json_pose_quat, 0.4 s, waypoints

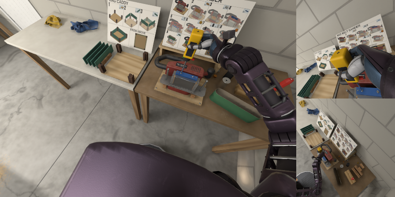R 563 -18 340, 22 90 -38, 97 -23 0, 37, tips 12 12 104, 18 61 106, 3 62 106, -11 64 102, -23 67 92. Base. Head 19 61. Camera 112 18 626, 46 15 -88, 32 -95 0
{"arm": {"position": [0.563, -0.018, 0.340], "rotation": [0.344, -0.653, -0.514, -0.436], "gripper": 0.037, "thumb": [0.012, 0.012, 0.104], "index": [0.018, 0.061, 0.106], "middle": [0.003, 0.062, 0.106], "ring": [-0.011, 0.064, 0.102], "little": [-0.023, 0.067, 0.092]}, "base": [0.000, 0.000, 0.000], "head": [0.324, 1.069]}

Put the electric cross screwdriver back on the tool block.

{"arm": {"position": [0.564, -0.019, 0.349], "rotation": [0.339, -0.659, -0.509, -0.439], "gripper": 0.022, "thumb": [0.017, 0.040, 0.098], "index": [0.017, 0.047, 0.102], "middle": [0.004, 0.049, 0.101], "ring": [-0.010, 0.059, 0.101], "little": [-0.023, 0.068, 0.092]}}
